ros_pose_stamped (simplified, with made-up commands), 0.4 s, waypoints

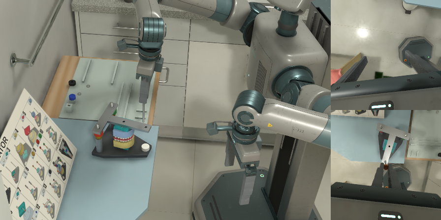R 544 90 249, 8 -4 -100, -36 -93 0, 14. L 355 487 254, 0 0 -100, 0 -100 0, 128. Base. Camera 757 1380 1319, -16 -74 -65, -98 19 3
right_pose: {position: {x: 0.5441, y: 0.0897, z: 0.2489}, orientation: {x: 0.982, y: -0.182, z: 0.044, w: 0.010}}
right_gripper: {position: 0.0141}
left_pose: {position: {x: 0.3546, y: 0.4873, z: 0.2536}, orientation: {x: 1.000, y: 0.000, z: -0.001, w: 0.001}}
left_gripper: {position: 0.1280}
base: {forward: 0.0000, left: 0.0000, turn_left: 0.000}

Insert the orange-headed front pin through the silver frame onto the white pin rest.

right_pose: {position: {x: 0.5393, y: 0.0948, z: 0.2425}, orientation: {x: 0.982, y: -0.182, z: 0.042, w: 0.008}}
right_gripper: {position: 0.0004}
left_pose: {position: {x: 0.3546, y: 0.4869, z: 0.2538}, orientation: {x: 1.000, y: 0.000, z: -0.001, w: 0.001}}
base: {forward: -0.0001, left: 0.0001, turn_left: 0.001}
